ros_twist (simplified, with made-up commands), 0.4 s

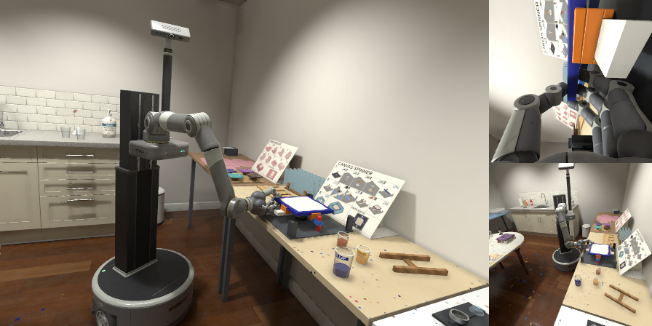R 746 181 80, 37 93 1, -1 2 -100, 10, tips 0 -15 175, 30 18 177, 0 18 178, -30 4 174. Base. Camera 1278 -1026 516, -51 83 -20, 84 54 10

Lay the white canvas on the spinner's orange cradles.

twist: {linear: {x: 0.000, y: 0.000, z: -0.002}, angular: {x: 0.00, y: 0.01, z: 0.00}}
gripper: {position: 0.015}
thumb: {thumb_x: 0.000, thumb_y: -0.044, thumb_z: 0.016}
index: {index_x: 0.000, index_y: 0.032, index_z: 0.010}
middle: {middle_x: 0.000, middle_y: 0.042, middle_z: 0.013}
ring: {ring_x: 0.000, ring_y: 0.006, ring_z: 0.000}
cmd_vel: {linear: {x: 0.000, y: 0.000}, angular: {z: 0.000}}
